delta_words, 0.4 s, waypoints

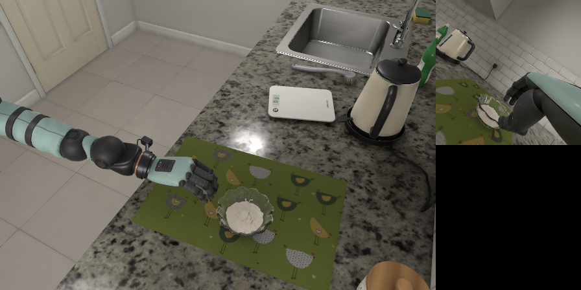R -37 630 447, 61 78 -15, 76 -63 -18, 32, tips 15 23 124, 23 70 126, 5 70 125, -13 70 122, -33 71 109. Base. Camera 738, -1 73 68, 100 1 0

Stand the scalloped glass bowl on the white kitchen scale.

R right 4 down 5 near 8 tipright 1 open 1t499500500i500500500m500500500r500500500l500500500
